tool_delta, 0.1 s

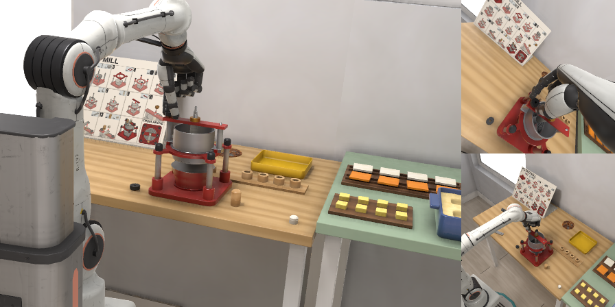R -131 378 1556, 1 100 0, 16 0 99, 0, tips 5 53 176, 38 80 178, 9 63 98, -14 58 89, -31 58 79. Base. Camera 596, 2 30 95, 100 -8 0

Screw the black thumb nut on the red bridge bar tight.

R500500500t509503500i494495497m500500499r500500500l500500500 B500500500
